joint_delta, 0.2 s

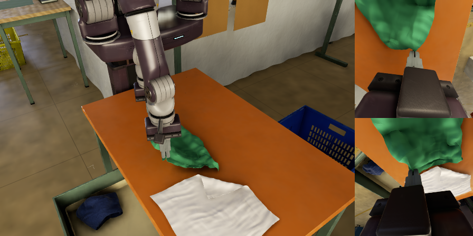R joints 0 47 24 90 0 19 -156, 468 -189 889, 2 0 -100, 41 91 1, 2. L joints -56 49 17 99 0 15 32, 276 -132 888, 0 -1 -100, -40 -92 1, 1. Torso joints 802. Base. Camera 992 -461 1481, -67 41 -62, 54 84 -3

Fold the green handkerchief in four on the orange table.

R510408511582502504605501 L517426498556498526370501 B500500500
